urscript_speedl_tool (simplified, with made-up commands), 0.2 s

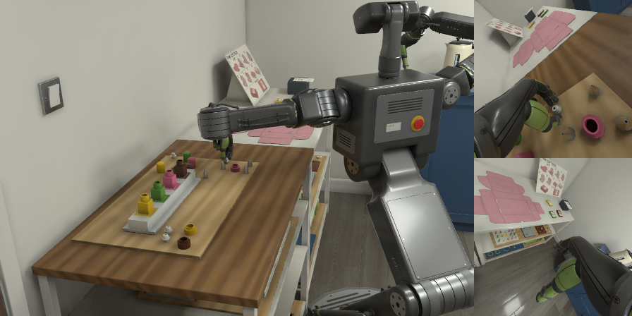R 613 394 1927, 0 100 0, -34 0 94, 96, tips 15 -12 123, 21 106 124, 4 106 125, -13 107 122, -28 104 102. L -62 675 1729, 0 100 1, -27 1 -96, 25, tips 15 -27 124, 24 -67 125, 6 -67 125, -10 -40 66, -21 -39 60. Base. Camera 707, -1 36 93, 100 3 0

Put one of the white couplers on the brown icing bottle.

right: speedl(in_tool([0.000, 0.000, 0.000, 0.00, 0.00, 0.00]), a=5)
right: rq_move(0)
right: set_thumb([0.000, 0.000, 0.000])
right: set_index([0.000, 0.000, 0.000])
right: set_middle([0.000, 0.000, 0.000])
right: set_ring([0.000, 0.000, 0.000])
right: set_little([0.000, 0.000, 0.000])
left: speedl(in_tool([0.000, 0.000, 0.000, 0.00, 0.00, 0.00]), a=5)
left: rq_move(208)
left: set_thumb([0.005, -0.023, 0.000])
left: set_index([0.000, 0.019, 0.002])
left: set_middle([0.004, 0.027, 0.003])
left: set_ring([0.000, 0.000, 0.000])
left: set_little([0.000, 0.000, 0.000])
set_base([0.000, 0.000, 0.00])
